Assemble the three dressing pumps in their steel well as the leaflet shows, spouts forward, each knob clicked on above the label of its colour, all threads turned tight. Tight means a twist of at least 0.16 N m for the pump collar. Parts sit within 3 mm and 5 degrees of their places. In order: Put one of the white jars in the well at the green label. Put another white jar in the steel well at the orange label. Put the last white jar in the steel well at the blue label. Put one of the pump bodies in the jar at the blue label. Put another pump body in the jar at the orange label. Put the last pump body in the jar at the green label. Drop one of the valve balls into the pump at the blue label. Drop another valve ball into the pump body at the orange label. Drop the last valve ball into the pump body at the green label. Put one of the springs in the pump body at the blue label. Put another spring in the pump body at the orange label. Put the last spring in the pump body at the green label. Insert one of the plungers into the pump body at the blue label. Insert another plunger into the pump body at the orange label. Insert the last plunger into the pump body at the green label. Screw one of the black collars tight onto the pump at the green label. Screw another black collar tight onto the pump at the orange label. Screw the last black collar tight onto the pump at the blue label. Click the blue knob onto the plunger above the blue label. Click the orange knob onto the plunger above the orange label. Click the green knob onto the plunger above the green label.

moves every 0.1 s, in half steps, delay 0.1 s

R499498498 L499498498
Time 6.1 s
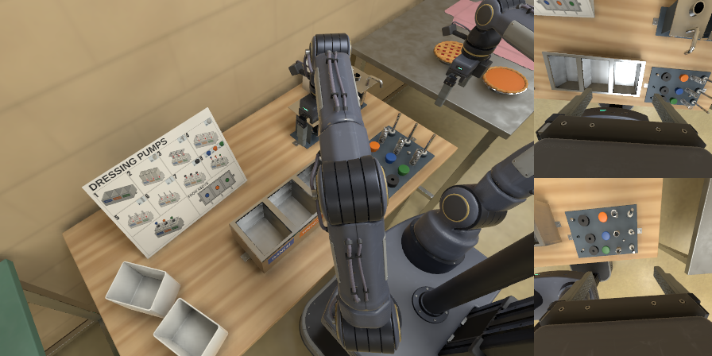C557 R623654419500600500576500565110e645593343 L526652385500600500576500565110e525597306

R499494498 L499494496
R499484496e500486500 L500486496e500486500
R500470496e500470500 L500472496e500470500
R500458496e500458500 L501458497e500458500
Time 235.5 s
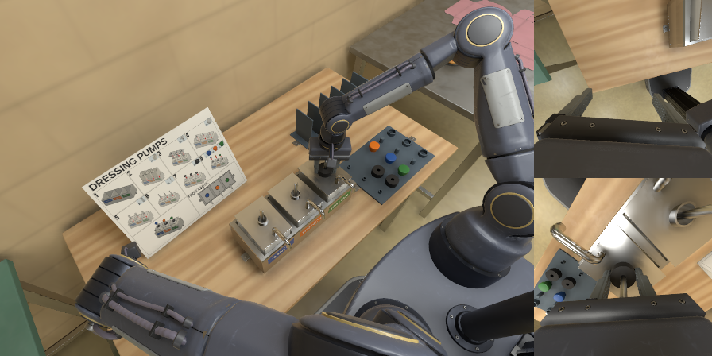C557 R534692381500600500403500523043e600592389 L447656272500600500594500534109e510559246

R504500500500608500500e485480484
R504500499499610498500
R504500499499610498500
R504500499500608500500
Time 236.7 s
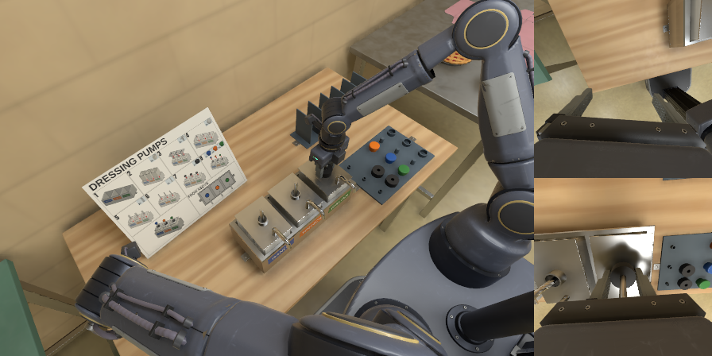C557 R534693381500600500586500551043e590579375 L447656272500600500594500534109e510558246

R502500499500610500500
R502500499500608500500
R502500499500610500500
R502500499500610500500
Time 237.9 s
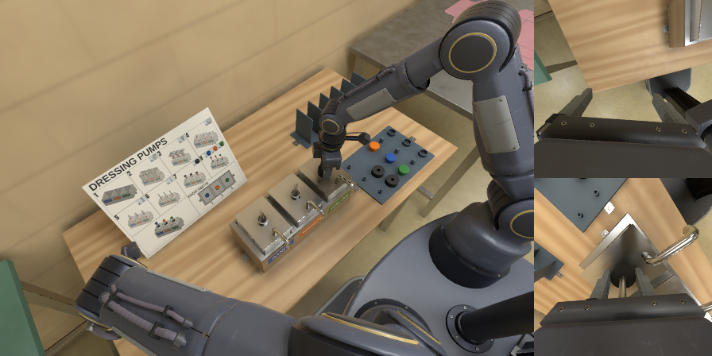C557 R534693381500600500499500400043e578573358 L447656272500600500594500534109e510559246

R503500501500526500500e485500484
R503500501500516500500
R503500501500510500500
hold
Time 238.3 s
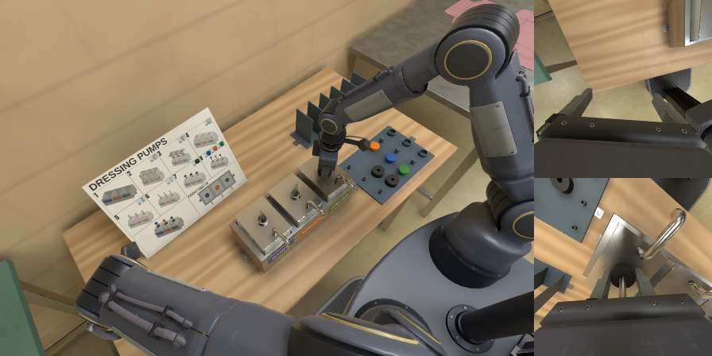C557 R534693381500600500478500403043e575573355 L447656272500600500594500534109e510559246

hold
R503500501500500500510
R503500501500500500507
hold
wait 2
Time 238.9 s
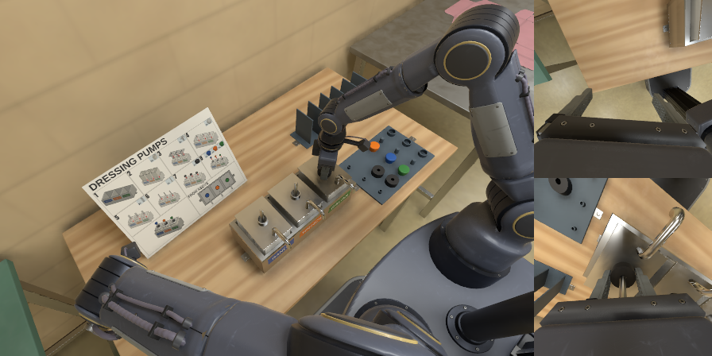C557 R534693381500600500477500403051e575573355 L447656272500600500594500534109e510559246

hold
hold
hold
R504480499e502490484
R504458499500498500506e511478472
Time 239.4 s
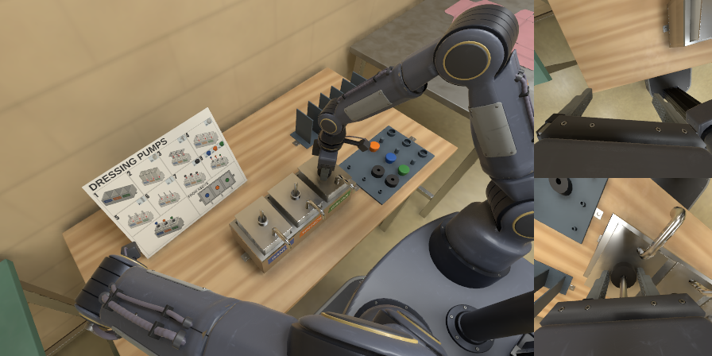C557 R534692381500600500477500403050e575572353 L447656272500600500594500534109e510559246

R507432502500486500500e532468477
R517418506500470500500
R534424515500446500500
R549442522500422500500
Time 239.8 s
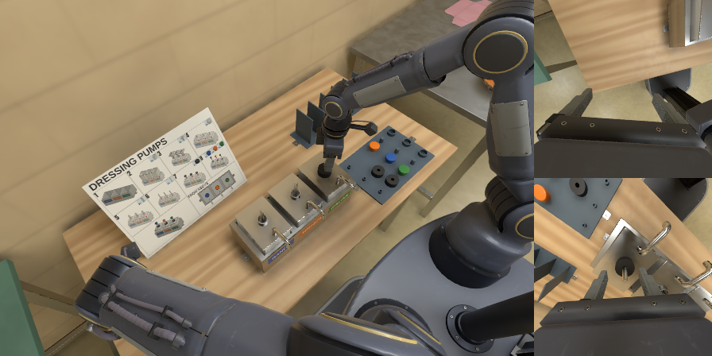C557 R536678382500600500492500400056e581567350 L447656272500600500594500534109e510558246

R562474528500410500500
R567498530500404500500
R562524528500404500500
R557540525500404500500
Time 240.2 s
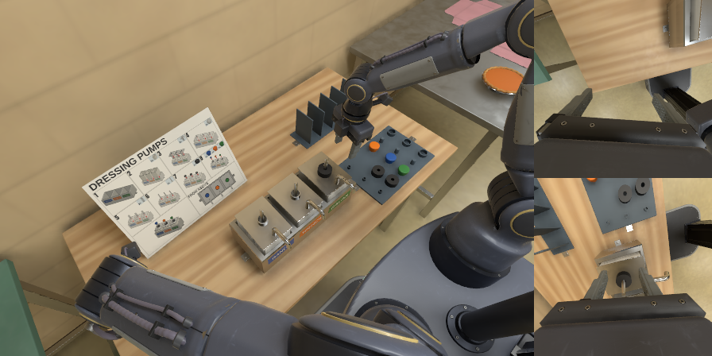C557 R549674388500600500555500416056e596563355 L447656272500600500594500534109e510559246

R552552523500404500500
R548554520500404500500
R546558519500404500500
R546560519500402500500
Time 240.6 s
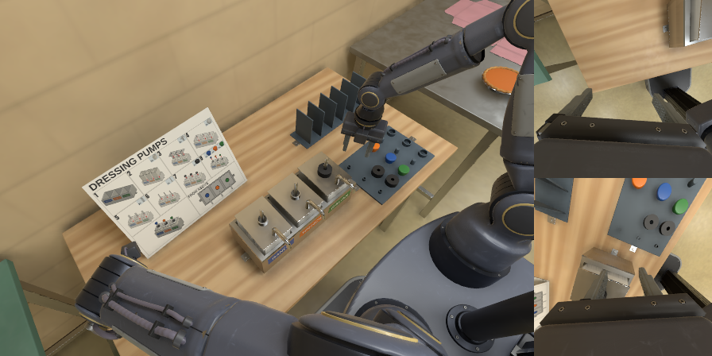C557 R560687393500600500598500480056e602567367 L447656272500600500594500534109e510559246

R546560519500402500500
R546558519500404500500
R547558521500404500500
R547556521502404499500e530542551
